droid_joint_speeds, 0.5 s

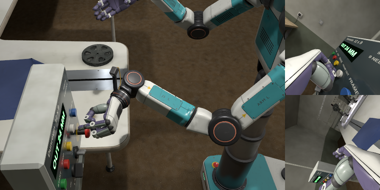R joints 36 18 -5 106 64 -59 86, 604 -86 470, 17 98 14, 94 -12 -31, 93, tips 15 -10 122, 21 103 119, 4 105 123, -13 105 119, -28 101 98. L joints 41 16 -33 80 -51 -87 155, 688 301 309, 93 32 -15, 32 -95 -5, 0, tips 22 -45 80, 18 -50 119, 6 -36 87, -9 -31 78, -20 -32 71. Torso joints 516. Camera 534 831 984, -3 -69 -72, -100 4 -1

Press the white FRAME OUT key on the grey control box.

[0.00, 0.00, 0.00, -0.01, 0.00, 0.00, 0.00, 0.00, 0.000, 0.000, 0.000, 0.000, 0.000, 0.000, 0.000, 0.000, 0.000, 0.000, 0.000, 0.000, 0.000, 0.000, 0.000, -0.30, 0.17, 0.04, 0.72, -0.01, -0.30, -0.27, 1.00, 0.000, 0.000, 0.000, 0.000, 0.000, 0.000, 0.000, 0.000, 0.000, 0.000, 0.000, 0.000, 0.000, 0.000, 0.000, 0.000]
